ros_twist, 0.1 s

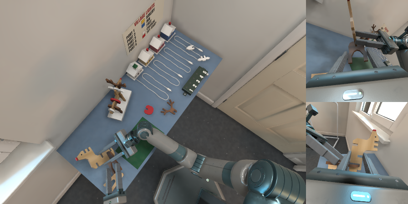R 632 -79 166, 54 74 -40, 83 -54 12, 47. L 573 -49 133, 53 -81 -25, -48 -53 70, 77. Base. Camera 408 -164 1119, 11 -28 -95, -92 -40 1

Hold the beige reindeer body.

right_twist: {linear: {x: 0.000, y: 0.000, z: 0.000}, angular: {x: 0.00, y: 0.00, z: 0.00}}
right_gripper: {position: 0.037}
left_twist: {linear: {x: 0.006, y: -0.008, z: -0.002}, angular: {x: 0.00, y: 0.00, z: 0.00}}
left_gripper: {position: 0.067}
cmd_vel: {linear: {x: 0.000, y: 0.000}, angular: {z: 0.00}}
